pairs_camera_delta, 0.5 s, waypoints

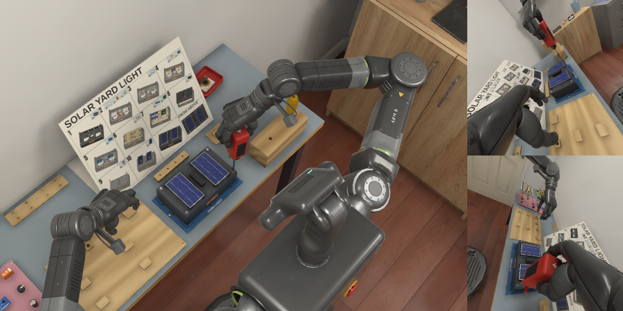R 7 -41 1514, -9 53 84, -94 23 -25, 35, tips 11 19 124, 25 68 125, 9 70 125, -10 44 56, -22 42 50. L -276 156 1466, 1 39 92, -52 78 -33, 64, tips 15 -8 124, 24 -86 125, 6 -86 125, -10 -40 66, -22 -39 60. Base. Camera 2347, 6 -50 -86

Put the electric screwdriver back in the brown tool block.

R: position x=-1 y=+3 z=+5 grip=-15 thumb thumb_x=+11 thumb_y=+49 thumb_z=-21 index index_x=-4 index_y=-23 index_z=-9 middle middle_x=-3 middle_y=-24 middle_z=-11 ring ring_x=+0 ring_y=+0 ring_z=+0 little little_x=+1 little_y=-1 little_z=+1 | L: position x=+0 y=+0 z=+0 thumb thumb_x=+0 thumb_y=+0 thumb_z=+0 index index_x=+0 index_y=+0 index_z=+0 middle middle_x=+0 middle_y=+0 middle_z=+0 ring ring_x=+0 ring_y=+0 ring_z=+0 little little_x=+0 little_y=+0 little_z=+0 | base forward=+0 left=+0 turn_left=+0.0
